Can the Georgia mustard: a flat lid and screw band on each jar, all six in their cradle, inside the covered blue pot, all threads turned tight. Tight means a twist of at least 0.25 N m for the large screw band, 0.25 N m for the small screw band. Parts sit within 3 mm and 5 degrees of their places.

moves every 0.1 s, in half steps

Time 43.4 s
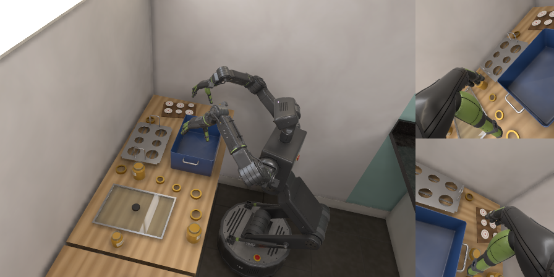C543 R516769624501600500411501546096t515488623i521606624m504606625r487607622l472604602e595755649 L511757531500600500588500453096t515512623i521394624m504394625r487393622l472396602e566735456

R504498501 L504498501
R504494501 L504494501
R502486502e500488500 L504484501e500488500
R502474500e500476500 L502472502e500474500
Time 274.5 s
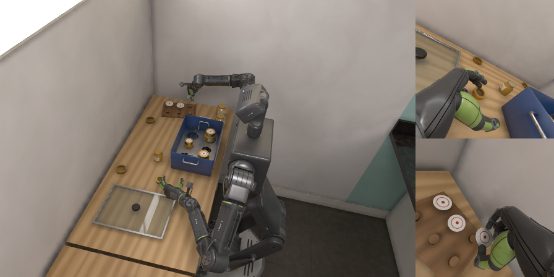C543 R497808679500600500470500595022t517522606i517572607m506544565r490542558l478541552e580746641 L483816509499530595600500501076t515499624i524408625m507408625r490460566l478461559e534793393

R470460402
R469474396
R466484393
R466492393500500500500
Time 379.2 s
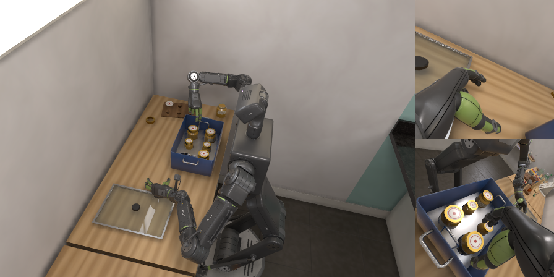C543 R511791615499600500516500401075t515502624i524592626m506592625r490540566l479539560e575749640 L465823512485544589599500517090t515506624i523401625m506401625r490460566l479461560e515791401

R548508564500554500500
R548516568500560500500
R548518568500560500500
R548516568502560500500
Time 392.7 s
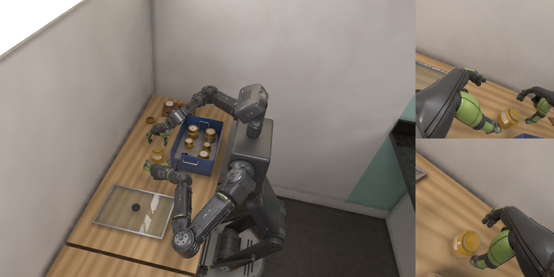C543 R459804562500600500402500522071t515504624i524590626m506590626r490540566l479539559e527759621 L465788512485543589599500516090t515506624i523401625m506401625r490460566l479461560e506775399

R502498502 B499478499
B499468499
B499467499
B499477499
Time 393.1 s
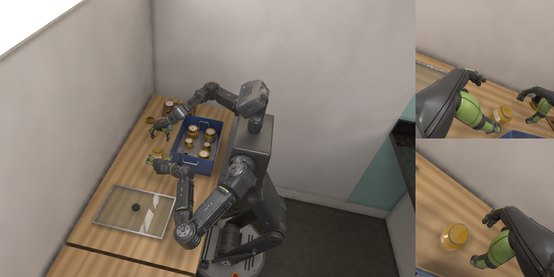C543 R462804574500600500402500522071t515504624i524590626m506590626r490540566l479539559e530759633 L468788524485544589599500516090t515506624i523401625m506401625r490460566l479461560e507775411

hold
hold
hold
hold
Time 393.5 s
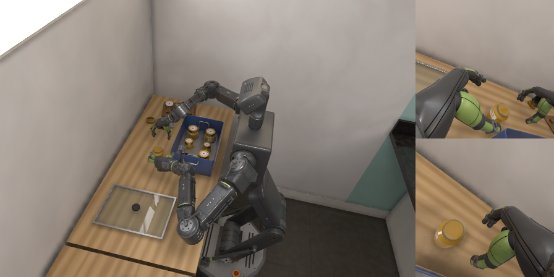C543 R462804575500600500402500522071t515504624i523590626m506590626r490540566l479539559e529759634 L468788524485543589599500516090t515506624i523401625m506401625r490460566l479461560e509774411

hold
hold
hold
hold
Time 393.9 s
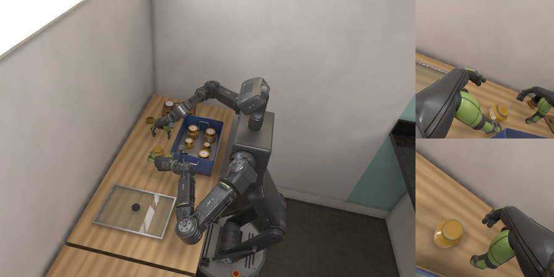C543 R462804577500600500402500522071t515504624i523590626m506590626r490540566l479539559e530759634 L468788526486544589599500516090t515506624i523401625m506401625r490460566l479461560e508775412

hold
hold
hold
Rt500497500i498504500m499490498 L502498502
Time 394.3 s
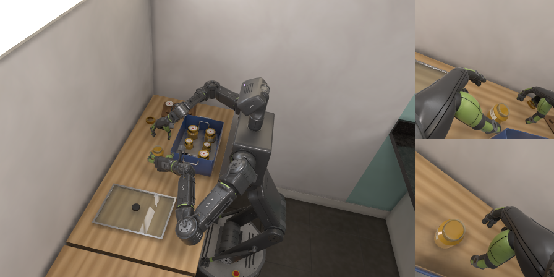C543 R462804576500600500402500522071t515504624i523590626m506590626r490540566l479539559e530759634 L468788525486543589599500516090t515506624i523401625m506401625r490460566l479461560e509775412

Rt500491500i495510500m499468483
Rt500486499i494511499m499460464
Rt500487498i494511498m501468454
Ri498507499m501486468
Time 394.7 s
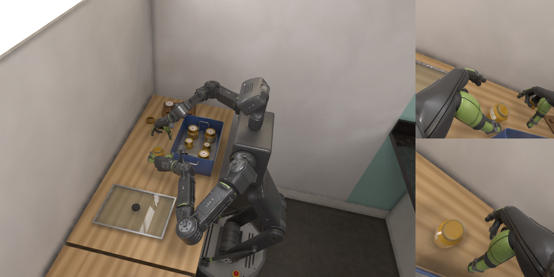C543 R462804576500600500402500522069t515491624i517602625m505548590r490540566l479539559e530759634 L468788526486543589599500516090t515506624i523401625m506401625r490460566l479461560e509775412

Ri498504499m501496485
Rt500499500m500499495
hold
hold
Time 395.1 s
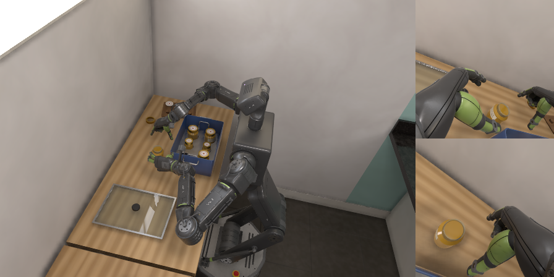C543 R462804576500600500402500522072t515487623i515606624m506544575r490540566l479539559e530759634 L468788526486543589599500516090t515506624i523401625m506401625r490460566l479461560e509775412

R503488514t500515502i499490502
R502482530500502500500t500512502i499488502
R503490555500506500500t500512500i500487501
R504504577500510500500t500508496i500489494
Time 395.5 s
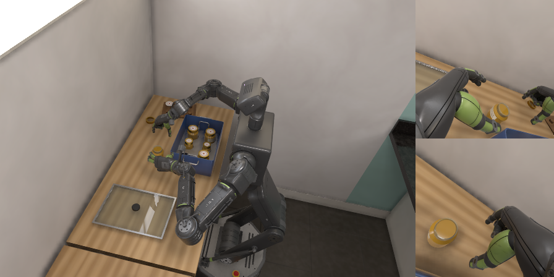C543 R462802582500600500403500524053t515500625i515593626m506543574r490540566l479539559e534758637 L468788526486543589599500516090t515506624i523401625m506401625r490460566l479461560e509775412

R503514593500516500500t500510490i500490489
R503518604500520500500t500511487i500491488
R501522606500524500500t501510497i501496502m500500499r500500499l500500499e549496529
R501520606500524500500t500500498i500499496m501500500r500501500l501500500
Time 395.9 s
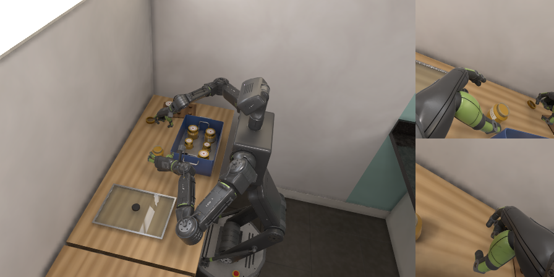C543 R462806604500600500407500537033t515514614i515581616m506543574r490540566l479539559e545758644 L468788526486544589599500516090t515506624i523401625m506401625r490460566l479461560e509775412

R503518604500524502500t500501496i500499498m501500500
R503520605500524502500t500508493i501491495m500500498r500500499l500500499
R503520605500524500500t500499496i500500496m499500500r500500501l500500501
R503518605500524500500t500500501i500498498r500499500l500501500
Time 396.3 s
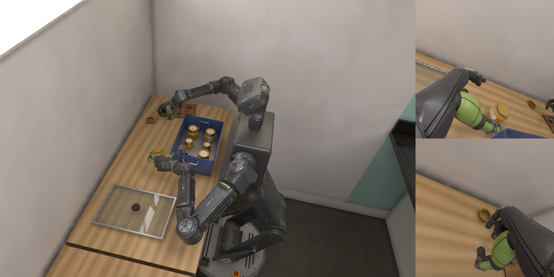C543 R462811626500600499415500553026t516519610i516576613m506543573r490540565l479539559e553758648 L468788526486544589599500516090t515506624i523401625m506401625r490460566l479461560e509775412

R503520604502524500500t500505500i501494497m500500498r500500498l500501498
R501520604502524500500t500499500i500501500m500500501r500500499l501500500e511498504
R501518604500524502500t500503499i500498499m500500499r500501498l500500499e507498503
R503518604500524502500t500495497i499507499m500500502r500500502l500500501e504500501
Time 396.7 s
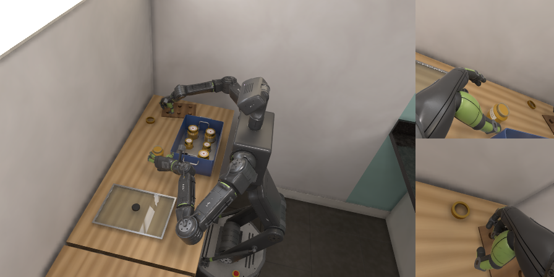C543 R462816649500600500426500567027t515518611i516575611m506543573r490540564l479539558e556758649 L468788526486544589599500516090t515506624i523401625m506401625r490460566l479461560e509775412

R503520604500524500500t500496498l500500501
R500518602502524500500
R502518600502524500500i500501500
R502516598500522502500
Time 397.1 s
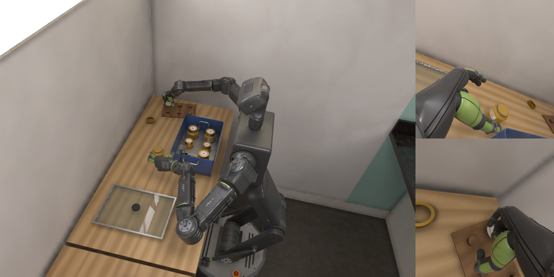C543 R463820672501600500439501579033t515514609i515580610m506543574r490540566l479539559e554760648 L468788526486544589599500516090t515506624i523401625m506401625r490460566l479461560e509775412

R501514586500516502500
R502512571502508502500
R502508551502504500500
R501504535
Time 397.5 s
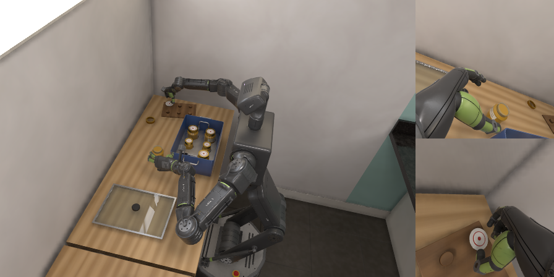C543 R463824688500600499446501584033t515514609i515580610m506543574r490540566l479539559e549762645 L468788526486544589599500516090t515506624i523401625m506401625r490460566l479461560e509775412

R501500516
hold
R502496498
hold
R501498496
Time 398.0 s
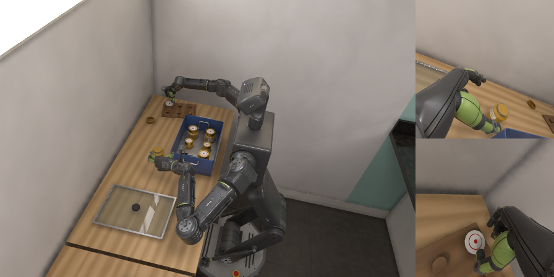C543 R463824691500600500446500584033t515514609i515580610m506543574r490540566l479539559e548762645 L468788526486544589599500516090t515506624i523401625m506401625r490460566l479461560e509775412

R503508493
R503520493
R503526493
R501526496500500502500
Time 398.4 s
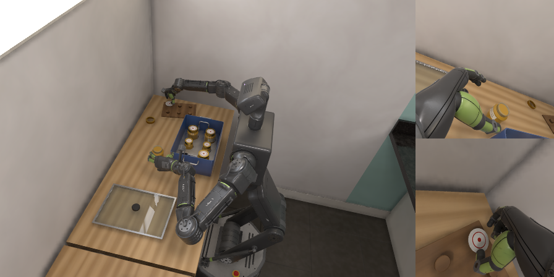C543 R463828690500600500446500584033t515514609i515580610m506543574r490540566l479539559e547764644 L468788526486544589599500516090t515506624i523401625m506401625r490460566l479461560e509775412

R502522498e493504495
R502514498
R502504498
hold
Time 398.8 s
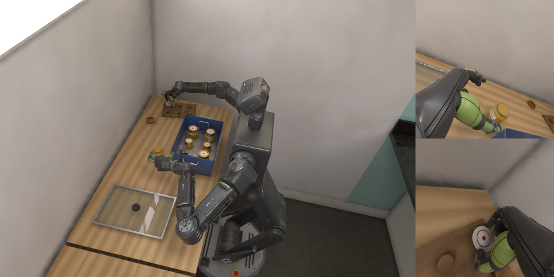C543 R463832690500600500446500584033t515514609i515580610m506543574r490540566l479539559e547765644 L468788526486544589599500516090t515506624i523401625m506401625r490460566l479461560e509775412

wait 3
R503496495
hold
hold
R502496498
hold
hold
Rt501505498i501495498
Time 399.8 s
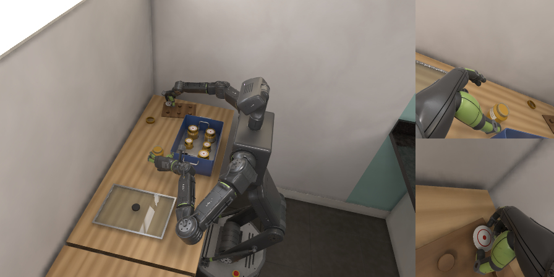C543 R463832689500600500446500584033t515514609i515580610m506543574r490540566l479539559e547765644 L468788526486544589599500516090t515506624i523401625m506401625r490460566l479461560e509775412

R502496500
R502496500502500500500
Rt500501499
Rt500504499i500496499m500500498r500500498l500500498
